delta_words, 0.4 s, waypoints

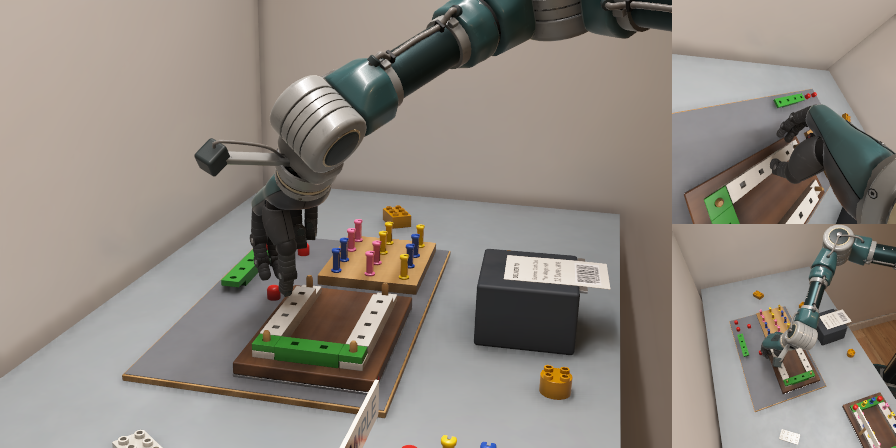R -66 370 893, 1 100 1, -35 0 94, 35, tips 15 22 124, 24 71 126, 6 72 126, -10 40 66, -22 39 59. Base. Camera 443, 0 33 95, 100 0 0

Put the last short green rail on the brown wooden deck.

R left 34 up 1 away 98 tipnear 1 ccw 34 open 1t500500500i500500500m500500500r500500500l500500500 B500500500
